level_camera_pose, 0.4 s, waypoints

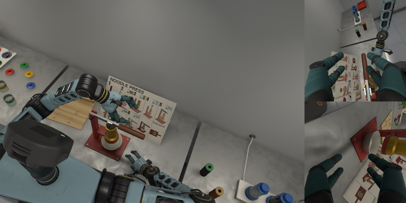R 48 1195 416, -44 69 57, -44 -72 53, 59, tips 19 -38 131, 19 38 131, -19 38 131, -19 -38 131. L 7 826 489, 73 68 -7, -42 37 -83, 52, tips 19 34 131, 19 -34 131, -19 -34 131, -19 35 132. Base. Camera 1281, 11 82 56, 99 -13 0
R512799354456569557456428553059t500500500i500500500m500500500r500500500 L502706372573568493458537417052t500500500i500500500m500500500r500500500 B500500500

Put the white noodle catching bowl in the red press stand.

R525794351443569545446427543060m500501500r500500499 L502706372573568493458537417053i500499500
